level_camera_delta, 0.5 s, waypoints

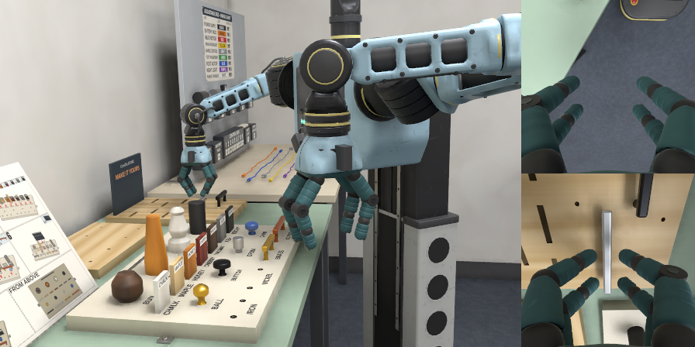R -194 351 1553, 0 100 0, 98 0 -21, 22, tips 19 -19 131, 19 19 131, -19 19 131, -19 -19 131. L 85 224 714, 0 100 0, 92 0 40, 60, tips 18 38 131, 19 -38 131, -19 -38 131, -19 38 131. Base. Camera 1238, -1 19 98, 100 4 0

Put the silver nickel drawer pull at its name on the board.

R499531501500501500501t500500500i500500500m500500500r500499500 L500500500500500500500i500499500m500500500r500500500
